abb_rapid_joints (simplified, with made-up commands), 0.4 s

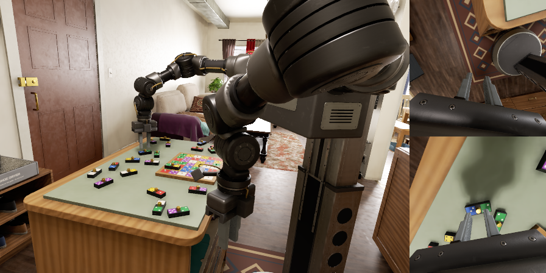R joints 95 48 -124 78 -61 9 11, 550 -468 58, 0 0 -100, -94 -35 0, 26. L joints 96 41 -123 131 -64 -15 -61, 372 276 67, 0 0 -100, -83 -55 0, 26. Torso joints 793. Base. Camera 545 701 413, -24 -94 -25, -97 23 5
T_ROB_R: MoveAbsJ [94.9,47.5,-123.9,77.6,-61.0,9.5,10.8], v10, fine, tool0;
T_ROB_R: g_MoveTo 26.2;
T_ROB_L: MoveAbsJ [95.5,40.5,-123.0,131.2,-64.3,-15.4,-60.7], v10, fine, tool0;
T_ROB_L: g_MoveTo 25.7;
Set_torso [792.5];
Set_base [0.0,0.0,0.0];

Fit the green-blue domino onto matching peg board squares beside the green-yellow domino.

T_ROB_R: MoveAbsJ [92.5,47.2,-123.7,76.6,-59.2,8.7,10.7], v50, fine, tool0;
Set_base [0.1,0.0,0.0];
